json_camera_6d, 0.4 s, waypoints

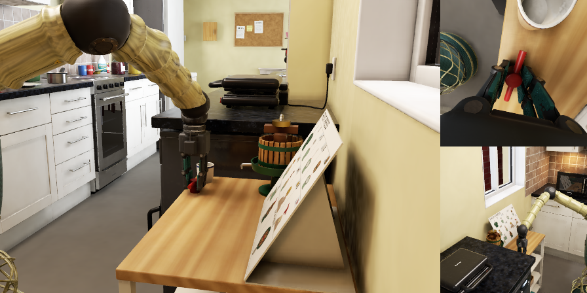R -74 104 1203, -1 98 22, 97 6 -25, 27. Camera 400, 1 -98 -22
{"arm": {"position": [-0.074, 0.104, 1.203], "rotation": [0.256, -0.209, 0.944, 0.967, 0.063, -0.248], "gripper": 0.027}}

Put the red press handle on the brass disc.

{"arm": {"position": [-0.022, 0.020, 1.185], "rotation": [-0.150, -0.218, 0.964, 0.989, -0.024, 0.149], "gripper": 0.019}}
